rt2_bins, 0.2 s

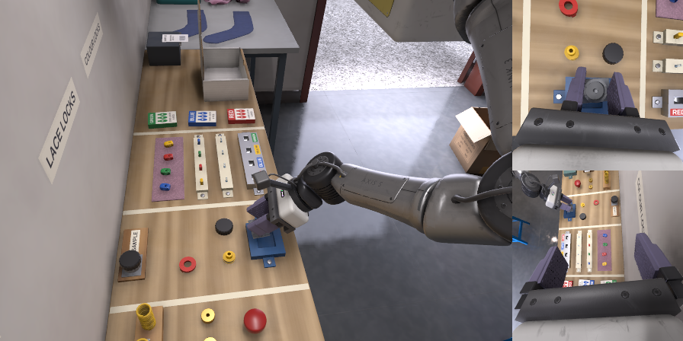R 567 -33 408, -6 82 -57, 100 9 1, 94. L 366 324 70, 70 -9 -71, -12 -99 0, 32. Camera 478 745 638, -16 -69 -70, -98 17 6

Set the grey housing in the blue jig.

0 128 128 128 128 128 128 0 120 132 119 128 128 113 182
